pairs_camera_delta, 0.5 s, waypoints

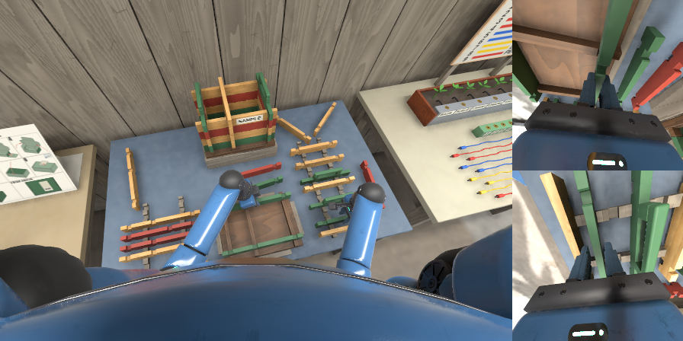R 341 177 888, 0 47 88, -22 -86 46, 27. L -5 120 896, 30 38 87, -23 -86 45, 14. Base. Head 0 62. Camera 927, 0 -47 -88

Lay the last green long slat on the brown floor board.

R: position x=+0 y=+9 z=+18 rotation rx=+0.1 ry=+0.0 rz=+0.0 | L: position x=+0 y=+9 z=+19 grip=-14 | base forward=+0 left=+0 turn_left=+0.0
